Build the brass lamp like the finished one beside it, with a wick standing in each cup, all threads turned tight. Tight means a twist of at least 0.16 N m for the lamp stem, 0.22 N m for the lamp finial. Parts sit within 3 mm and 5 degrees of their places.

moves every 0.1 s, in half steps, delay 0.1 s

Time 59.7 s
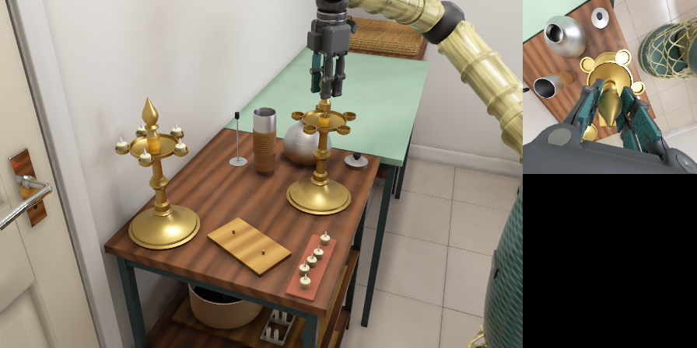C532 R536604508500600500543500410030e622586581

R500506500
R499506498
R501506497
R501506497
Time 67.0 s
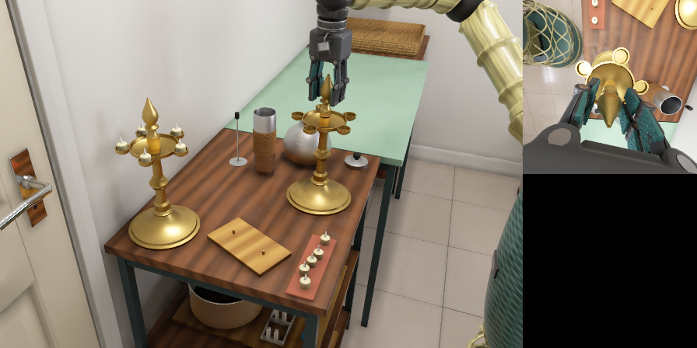C532 R536607508500600500413500549043e632571576

R499500498500396500500
R501500497499396498500
R501500497499394498500
R499500498497394499500
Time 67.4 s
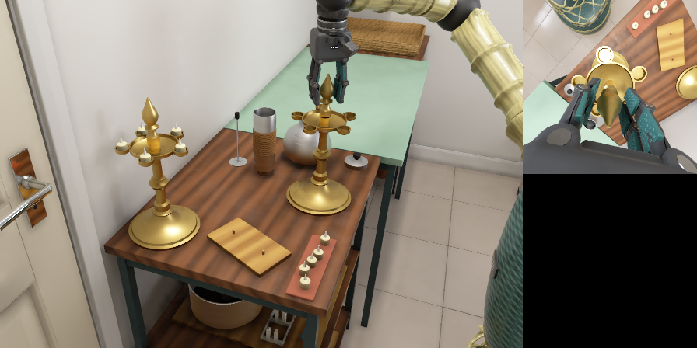C532 R536607508500600500402500482043e628577579

R500500500500396500500e482532509
R500500500500396500500
R499500498499426498500
R499500498500468500500
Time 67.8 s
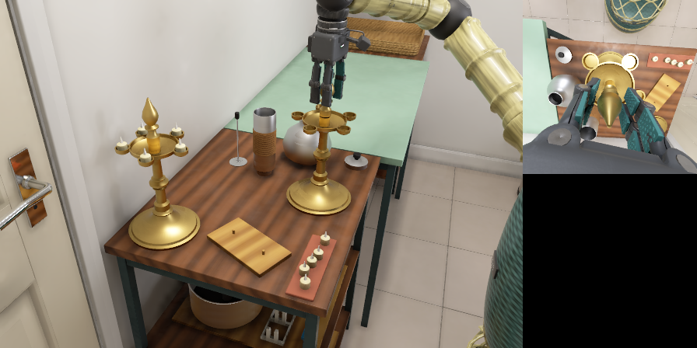C532 R536607508500600500452500412043e625584581

hold
hold
R500498500500524500476e514474493
R500498500500550500500e522460489
